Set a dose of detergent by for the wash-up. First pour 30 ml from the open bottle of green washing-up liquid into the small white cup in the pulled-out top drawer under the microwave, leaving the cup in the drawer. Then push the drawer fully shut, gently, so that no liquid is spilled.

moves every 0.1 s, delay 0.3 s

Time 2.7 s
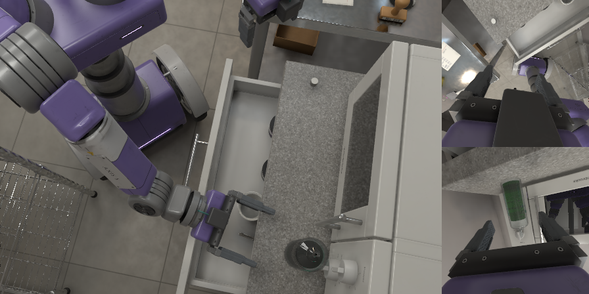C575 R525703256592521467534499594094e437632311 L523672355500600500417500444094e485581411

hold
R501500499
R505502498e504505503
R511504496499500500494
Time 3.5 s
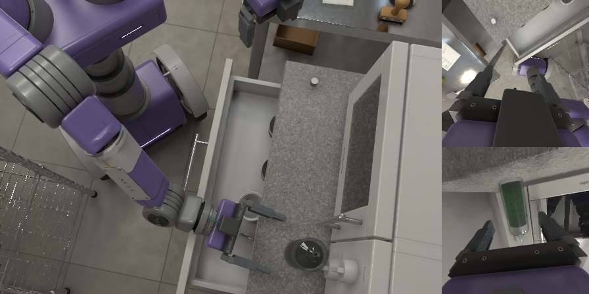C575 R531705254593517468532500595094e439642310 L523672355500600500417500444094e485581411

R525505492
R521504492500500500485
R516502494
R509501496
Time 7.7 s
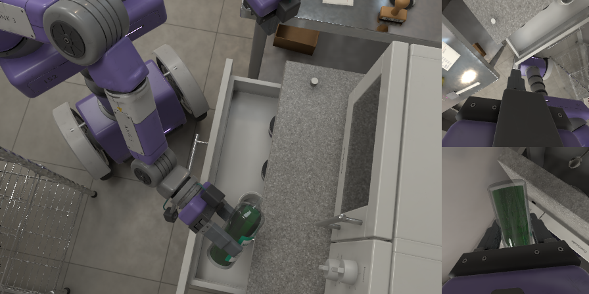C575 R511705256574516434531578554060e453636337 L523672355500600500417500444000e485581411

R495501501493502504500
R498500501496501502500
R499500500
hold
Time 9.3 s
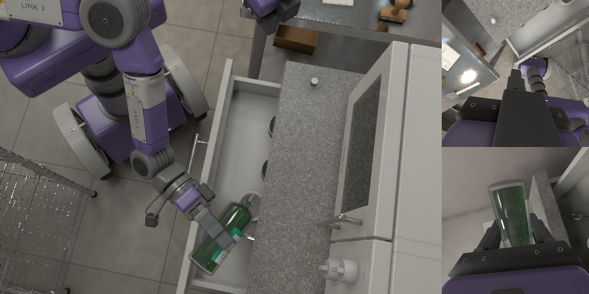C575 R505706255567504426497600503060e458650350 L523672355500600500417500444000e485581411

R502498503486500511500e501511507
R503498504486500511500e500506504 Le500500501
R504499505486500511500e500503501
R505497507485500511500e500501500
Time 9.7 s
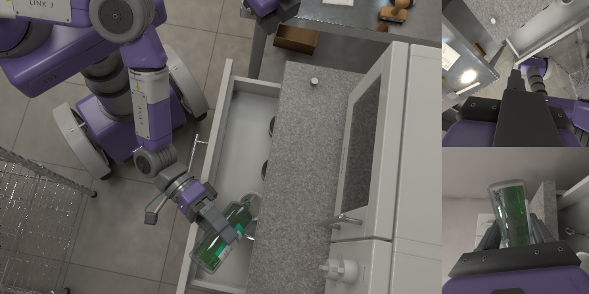C575 R506705256567498426478595478060e458656354 L523672355500600500417500444000e485582411

R504501507485500512500e500503500 L500501501
R506498508486500511500e500500502
R507499509486500511500e500503505
R508498510485500511500e500501503
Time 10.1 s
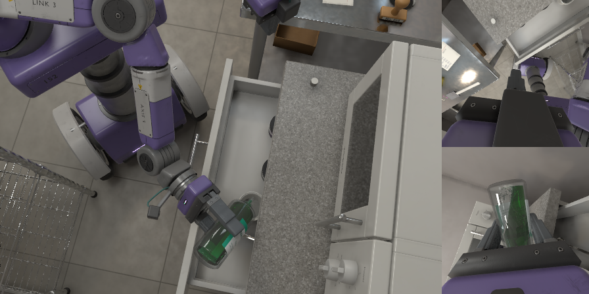C575 R508705258568493427462583458060e458657355 L523672355500600500417500444000e486581411

R507499510485500511500e500501502
R508499510486500511500e500499501
R509499511486499511500e500500502
R509498511485499511500e500499499
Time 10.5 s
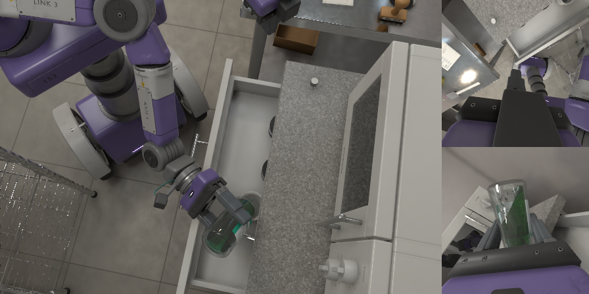C575 R511705262569490428451567444060e458658356 L523672355500600500417500444000e486581411

R509499512485500511500e500501504
R510497513486500511500e500503510
R510497513486500511500e500506513 Le499500500
R508495510488500508500
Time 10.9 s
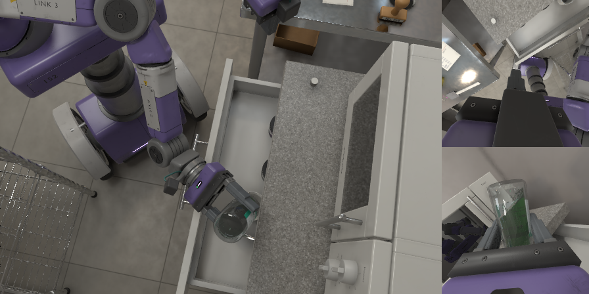C575 R515705267571486431441540430060e459658357 L523672355500600500417500444000e486581411

R505498507492500506500
R503497504496500503500
R500500501
hold
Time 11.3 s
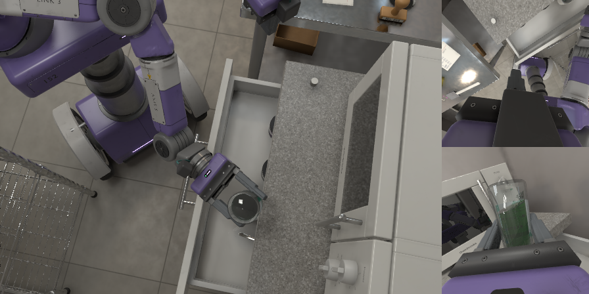C575 R519703272573484434437519425060e459660361 L523672355500600500417500444000e485581411

hold
hold
hold
hold
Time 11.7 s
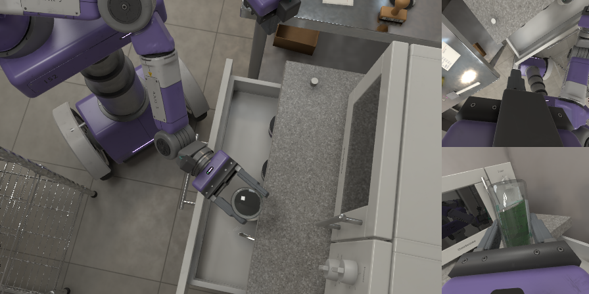C575 R519703272573484434436518425060e459661362 L523672355500600500417500444000e485581411

hold
hold
hold
hold
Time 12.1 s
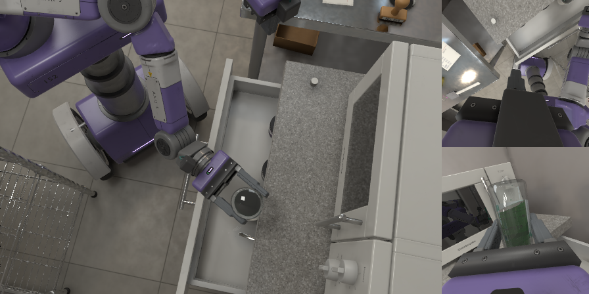C575 R519703272573484434437518425060e459660362 L523672355500600500417500444000e485581411

hold
hold
hold
hold
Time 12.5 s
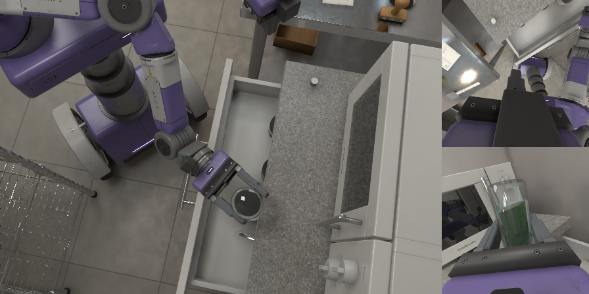C575 R519703272573484434437518425060e459660362 L523672355500600500417500444000e485581411

hold
hold
hold
hold
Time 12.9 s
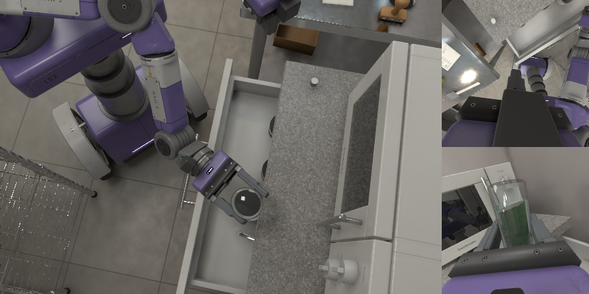C575 R519703272573484434437518425060e459660362 L523672355500600500417500444000e485581411

hold
hold
R498477497503500498500
R497463495505500496500
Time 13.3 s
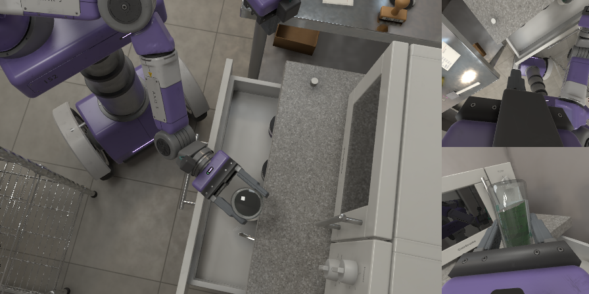C575 R519703272573484434437518425060e459660362 L523672355500600500417500444000e485581411

R500489500501500499500
R502527504496500503500
R502529503496500503500
R501511501
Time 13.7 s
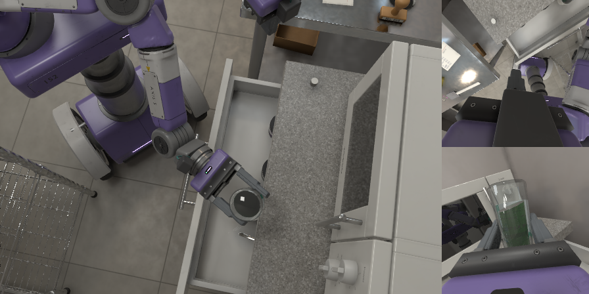C575 R518696271573484433437522426060e459654363 L523672355500600500417500444000e485581411

hold
hold
hold
hold
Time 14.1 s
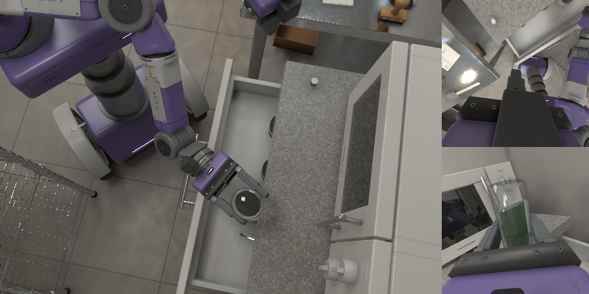C575 R519704272573484434436518425060e459661362 L523672355500600500417500444000e485581411

hold
hold
hold
hold
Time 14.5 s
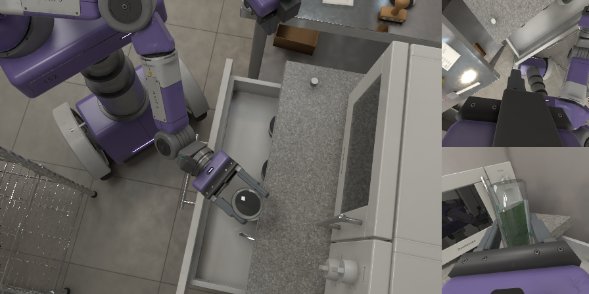C575 R519704272573484434436518425060e459661362 L523672355500600500417500444000e485581411

hold
R499495500500500499500
R498477497503500497500
R497465496505500496500
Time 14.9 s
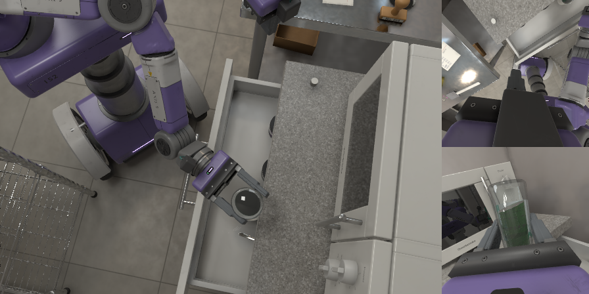C575 R519704272573484434436518425060e459661362 L523672355500600500417500444000e485581411

R500492499501500499500
R502527503496500503500
R502529503496500503500
R501510501498500501500
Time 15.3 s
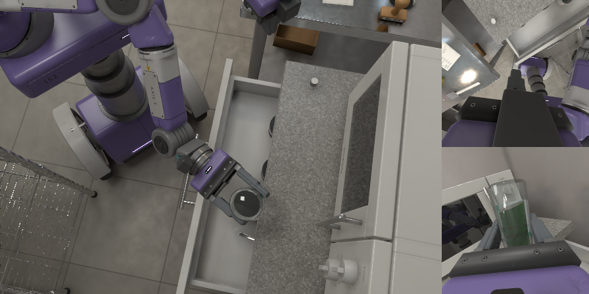C575 R518694271573484433437523426060e459654363 L523672355500600500417500444000e485581411

hold
hold
hold
hold
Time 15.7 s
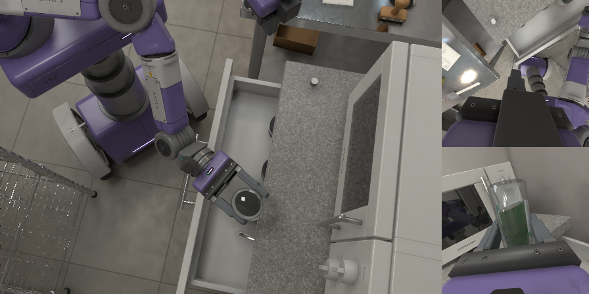C575 R519703272573484434436518425060e459661362 L523672355500600500417500444000e485581411

R500499501
R500499501
hold
hold
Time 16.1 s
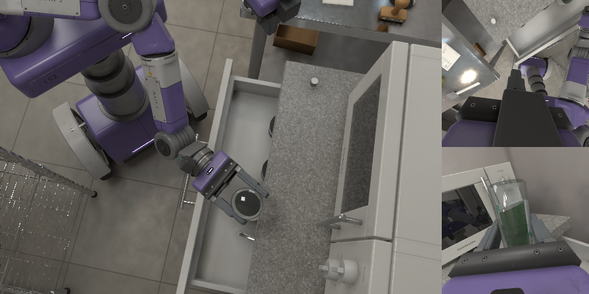C575 R519703272573484434436518425060e459661362 L523672355500600500417500444000e485581411

hold
R499496500
R498477497503500498500
R497464495505500496500
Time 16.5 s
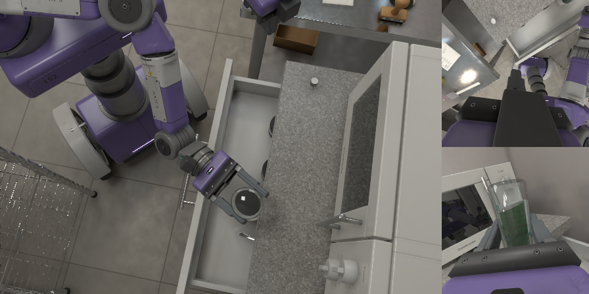C575 R519704272573484434436518425060e459661362 L523672355500600500417500444000e485581411

R500491499501500499500
R502527504496500503500
R502529504496500503500
R501510501
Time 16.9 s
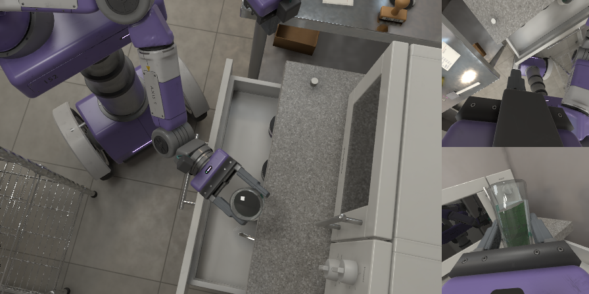C575 R518696271573484434437522426060e459654363 L523672355500600500417500444000e485581411

hold
hold
R500500500
hold
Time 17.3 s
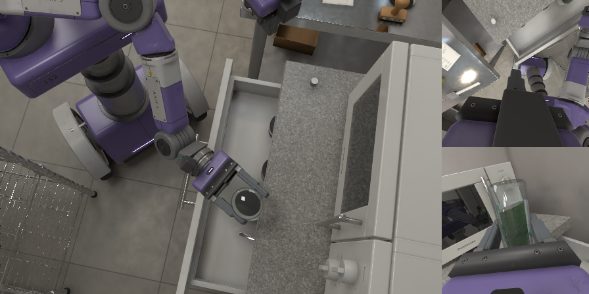C575 R519703272573484434436518425060e459661362 L523672355500600500417500444000e485581411

hold
hold
hold
hold
